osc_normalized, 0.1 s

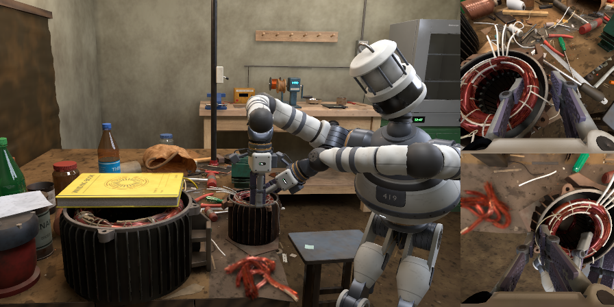R 464 -241 144, 0 0 -100, -68 -74 0, 8. L 357 -308 116, 14 -77 -62, -98 -18 1, 48. Camera 1278 365 532, -73 -64 -24, -66 75 1

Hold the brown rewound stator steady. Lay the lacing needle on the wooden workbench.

[-0.002, 0.000, 0.010, 0.000, 0.000, 0.000, 1.00, 0.000, 0.000, 0.000, 0.000, 0.000, 0.000, 0.33]
